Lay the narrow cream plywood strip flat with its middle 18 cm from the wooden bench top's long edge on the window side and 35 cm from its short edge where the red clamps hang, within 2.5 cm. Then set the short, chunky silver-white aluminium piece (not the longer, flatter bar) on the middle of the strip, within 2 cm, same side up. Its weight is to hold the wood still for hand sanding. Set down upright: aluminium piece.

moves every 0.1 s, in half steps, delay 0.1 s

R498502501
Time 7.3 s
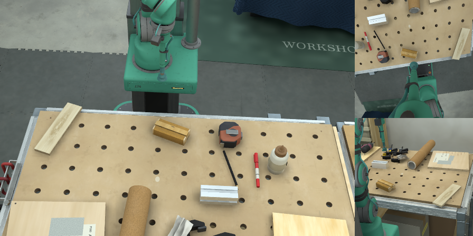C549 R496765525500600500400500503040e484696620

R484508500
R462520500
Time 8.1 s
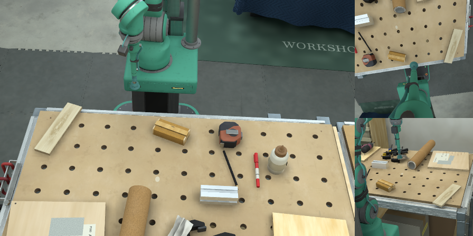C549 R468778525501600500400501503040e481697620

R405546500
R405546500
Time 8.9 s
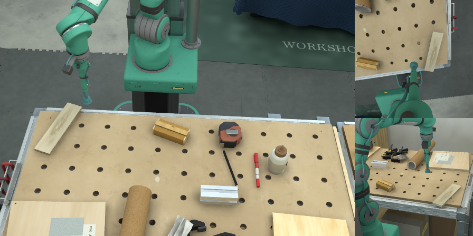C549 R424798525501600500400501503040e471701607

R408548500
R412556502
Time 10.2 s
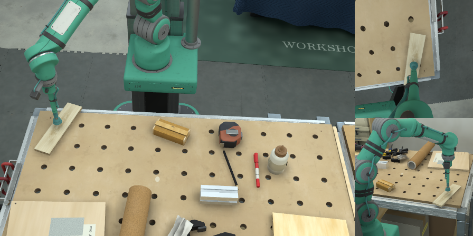C549 R402824525500600500400500503040e456709594

R502532499
R501528502
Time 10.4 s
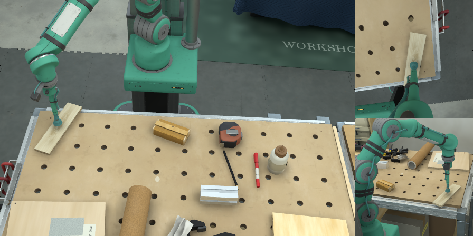C549 R402827525500600500400500503000e455710593

R501522502
R500516500
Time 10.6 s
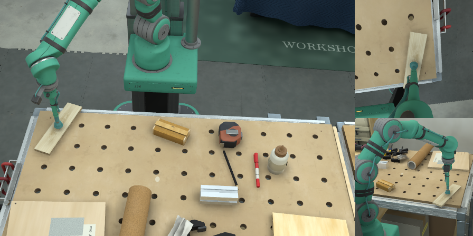C549 R402830525500600501400500503000e455711592

hold
R500508500
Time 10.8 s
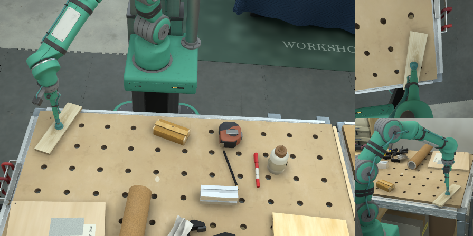C549 R402830525500600500400500503000e454711592

hold
hold
R502486499
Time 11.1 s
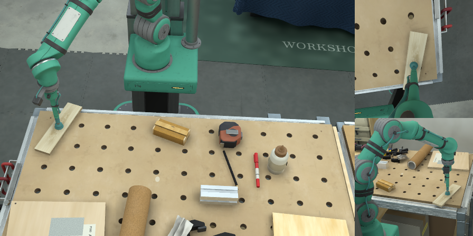C549 R402830525500600500400500503000e454711592

R507464497
R527446486500498500500
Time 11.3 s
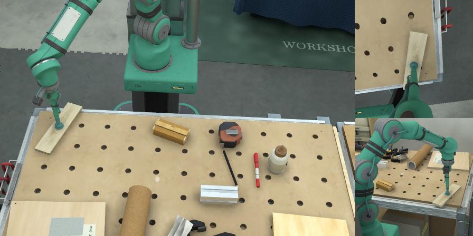C549 R403828525500600500400500503000e456710594

R551446477500496500500
R572460468500494500500
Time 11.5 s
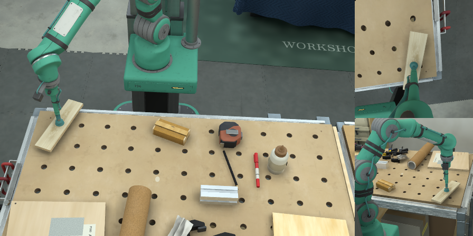C549 R408820523500600500400500502000e459708595

R585480462502492499500
R591496460502492499500
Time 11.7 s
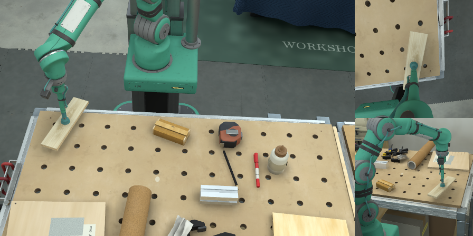C549 R418817519499600500400499499000e463707595

R594500460499492498500
R595504459499492498500
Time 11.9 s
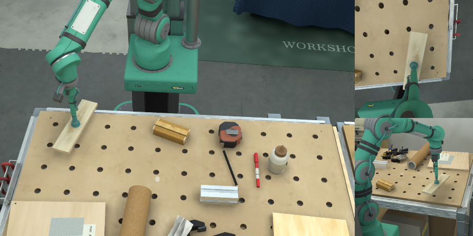C549 R425817516499600501400499496000e467706595

R594504460500494497500
R593502459500494497500
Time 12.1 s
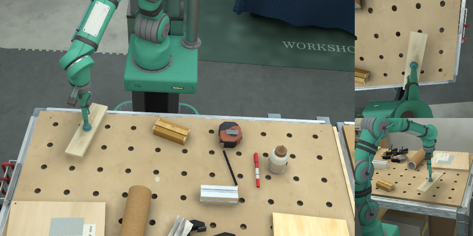C549 R438817510499600501400499493000e470706593

R593502459499492498500
R594508460499492498500
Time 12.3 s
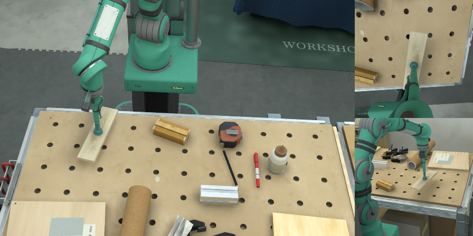C549 R449817506499600501400499490000e473707592

R591514460500492497500
R579528464499494496500
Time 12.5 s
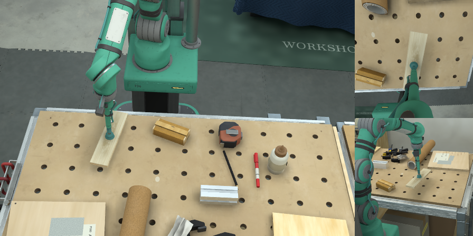C549 R456818503499600501401499488000e475708589

R564544471497496497500
R539550484499496498500
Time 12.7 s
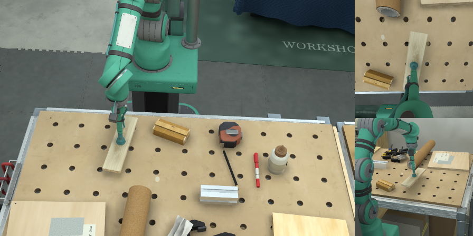C549 R466823499500600501401500486000e477709586

R517544492
R503534497
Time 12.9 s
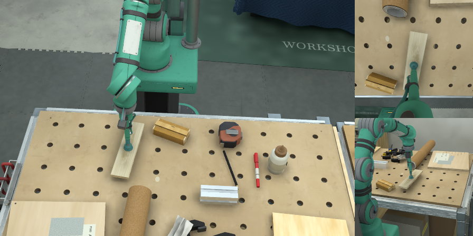C549 R468826498500600501401500485000e478711583

R499522498
hold
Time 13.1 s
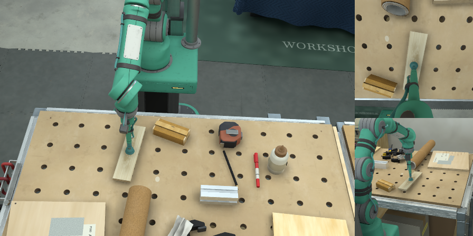C549 R468829498500600500401500485000e478711583

hold
hold
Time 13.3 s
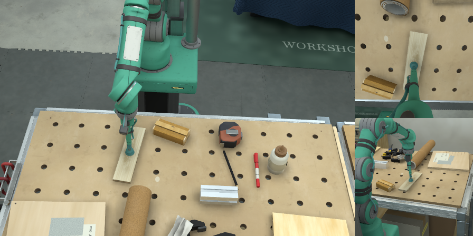C549 R468830498500600500401500485000e478711583

hold
hold
R499504498
R499506498
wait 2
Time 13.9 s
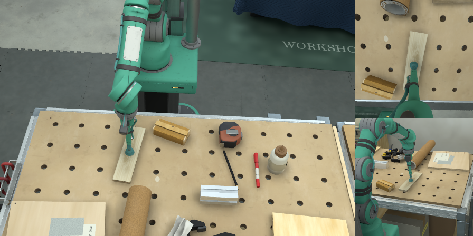C549 R468830498500600500401500485000e478711583

R499504498500500500530
hold
hold
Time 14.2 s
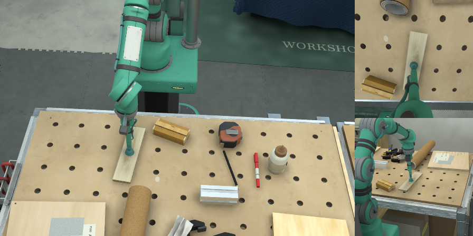C549 R468830498500600500401500485000e478711583

hold
hold
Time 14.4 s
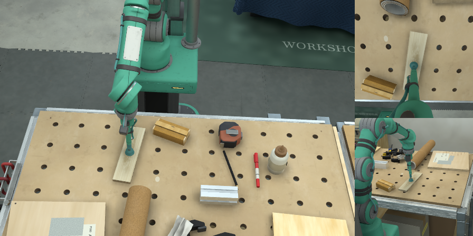C549 R468830497500600500401500485040e478711583

hold
R500502500
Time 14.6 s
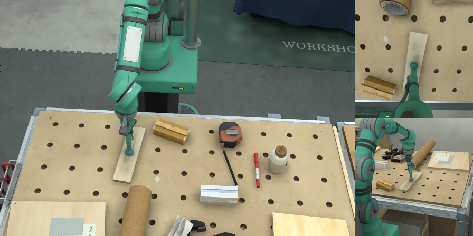C549 R468830497500600500401500485040e478711583

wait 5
R500502503
hold
R500502503
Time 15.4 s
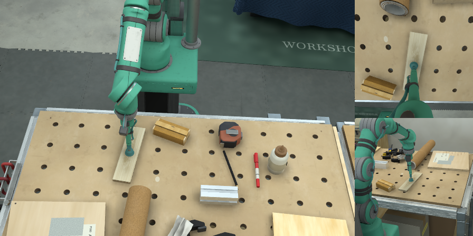C549 R468830497500600500401500485040e478711583

hold
hold
R501476502
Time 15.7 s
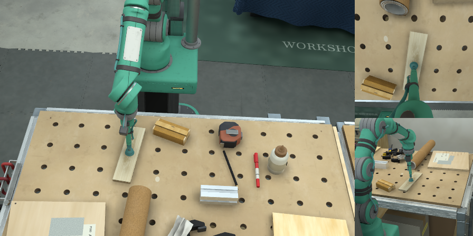C549 R468830498500600500401500485040e478711583

R504450499
R517430492
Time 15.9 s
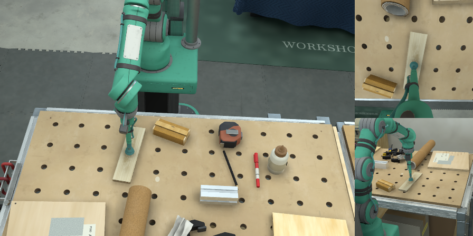C549 R469823497500600500401500485040e478710585

R535428482
R558440466
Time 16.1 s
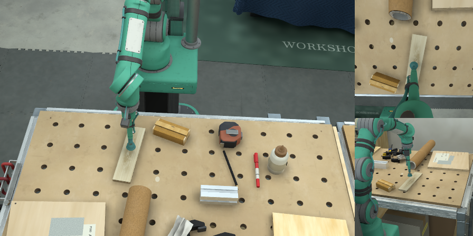C549 R474815495500600500401500485040e479708586

R574464458
R585484452
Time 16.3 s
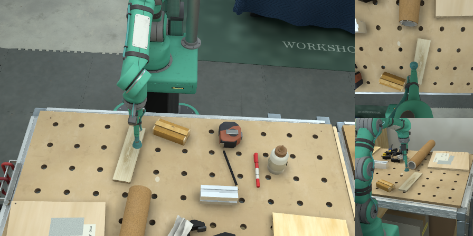C549 R480812491500600500401500485040e482709583

R589496451
R589502451
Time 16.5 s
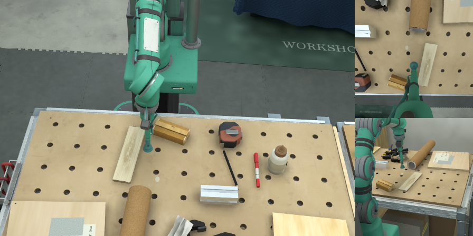C549 R493811484499600501401500485040e485712578

R588502450
R588500450
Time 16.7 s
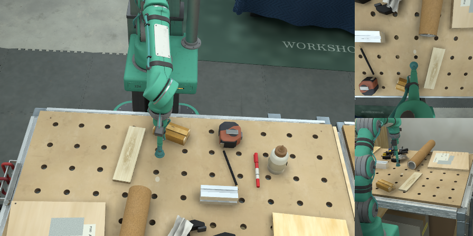C549 R502811478499600501401499485040e489715573

R589502451
R588502453
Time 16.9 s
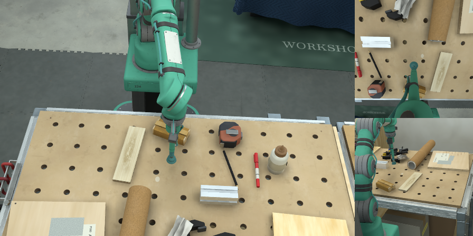C549 R510811474499600501401500485040e494719567

R586502451
R586500451
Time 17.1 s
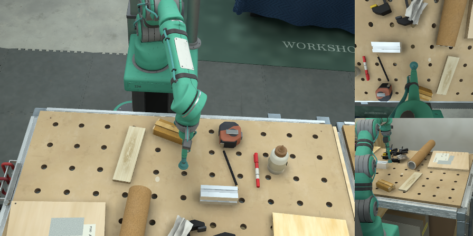C549 R519811469499600501401500485040e498725561

R583502454
R574502461
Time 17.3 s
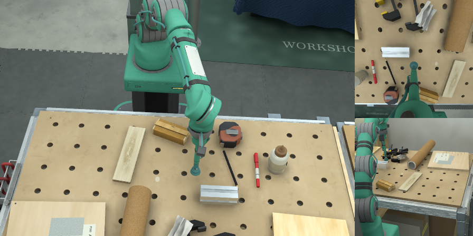C549 R531811462499600501401499485040e503731556

R564504464
R557506469
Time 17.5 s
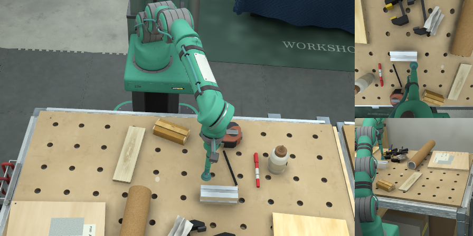C549 R538812458499600501401500485040e507738551

R548514474
R538516480
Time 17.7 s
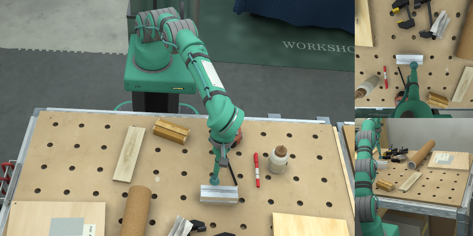C549 R542813456500600501401500485040e511745547

R517512489
R503504497
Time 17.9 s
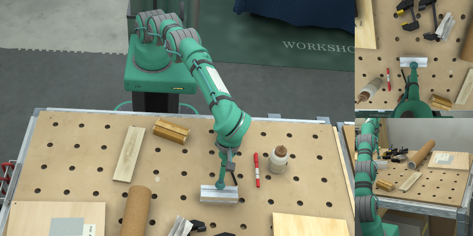C549 R544815455500600501401500485040e512750545

hold
hold
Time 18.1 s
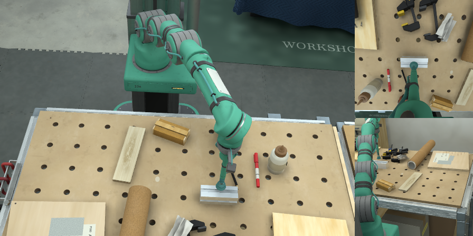C549 R544814455500600500401500485040e512749545

hold
hold
R497500505
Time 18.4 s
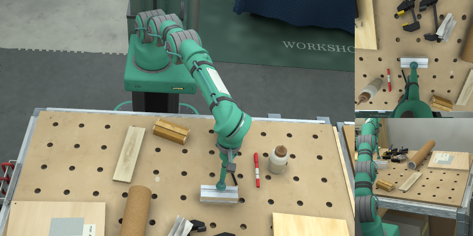C549 R544814455500600500401500485040e512749545

hold
hold
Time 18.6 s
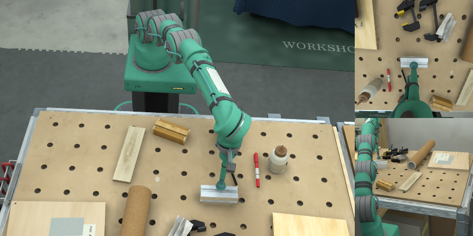C549 R544814455500600500401500485040e512749545

R497500503
hold
R497500503500500500460
R497510503
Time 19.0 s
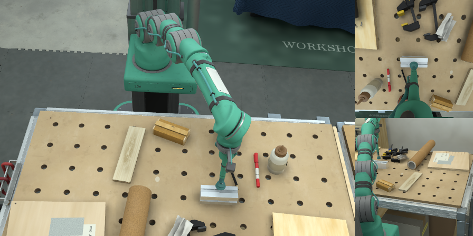C549 R544814455500600500401500485040e512749545

R497524503
R497530503
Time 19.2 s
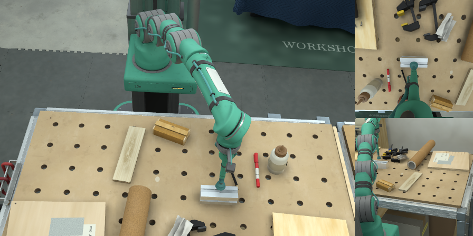C549 R544816455500600501401500485040e512749545

R497530503
R497524503
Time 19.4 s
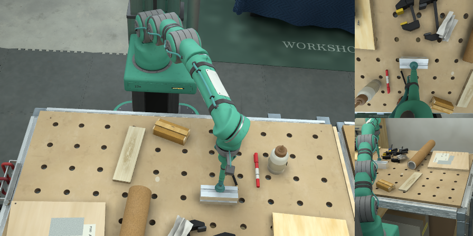C549 R544819455500600501401500485000e512749545

R497516503
R498508501
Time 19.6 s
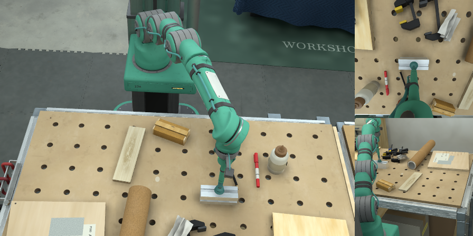C549 R543822455500600501401500485000e512749545

hold
hold
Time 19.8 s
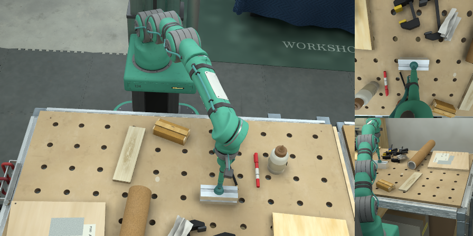C549 R543822455500600500401500485000e512749545

hold
hold
hold
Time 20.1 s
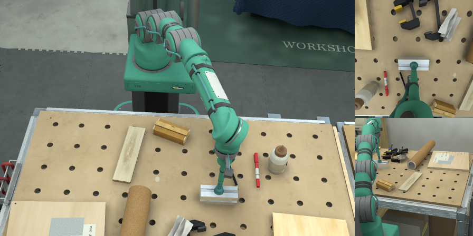C549 R543822455500600500401500485000e512749545

R500506497
hold
hold
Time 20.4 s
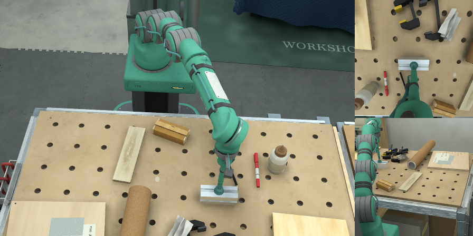C549 R544822455500600500401500485000e512749545

R497486500
R493464503500498500500
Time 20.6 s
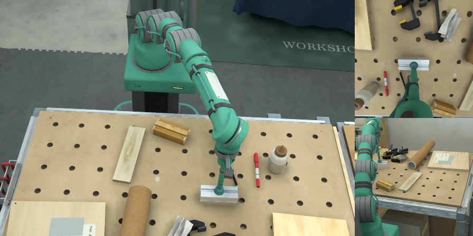C549 R543821455500600500401500485000e512749545

R473446514500486500500
R450444527500472500500
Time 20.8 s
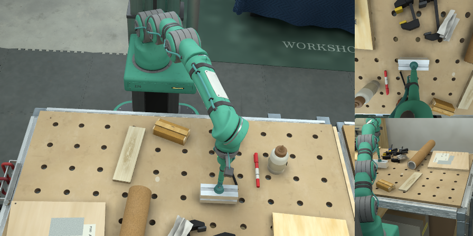C549 R542817455500600500401500483000e510745547

R436460536500464500500
R433482538500462500500
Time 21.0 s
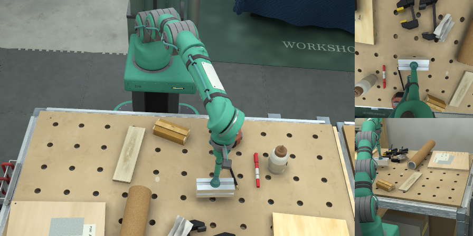C549 R534810460500600499405500467000e506736552

R430496541501462502500
R421498543501458502500
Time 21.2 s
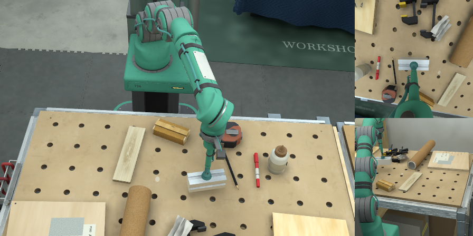C549 R527810464500600499411500454000e502729557

R412498547501452502500
R409500550501450502500
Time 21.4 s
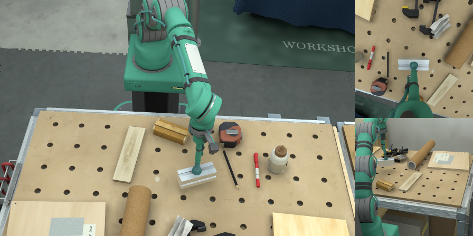C549 R518809469500600499421500439000e497723563

R411502552501452502500
R409502553501452502500
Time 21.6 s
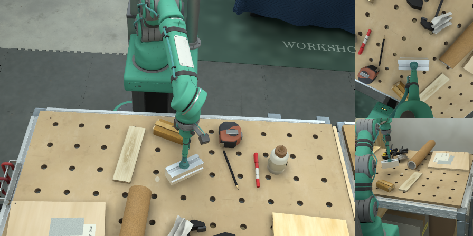C549 R508809475500600499433500425000e492717569

R408500551501450502500
R409500550503450500500
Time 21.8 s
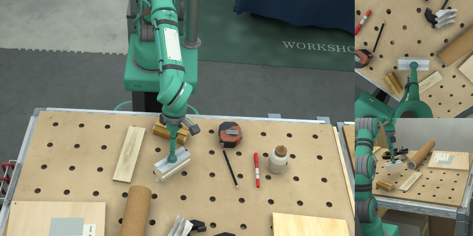C549 R500809480500600499445500417000e488713575

R411502549503450500500
R409504550501450502500
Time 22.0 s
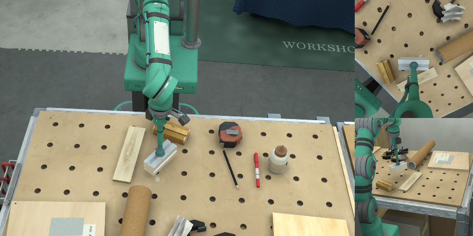C549 R488809486501600500466500406000e484710579

R412508550500452503500
R418518545500454503500
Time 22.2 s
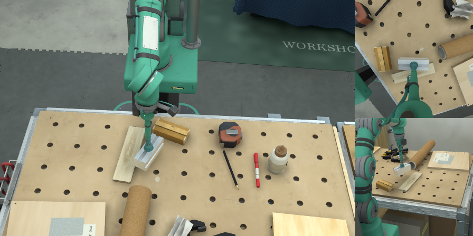C549 R481810491501600500479500402000e481708584

R434530536501462502500
R458538521501478502500
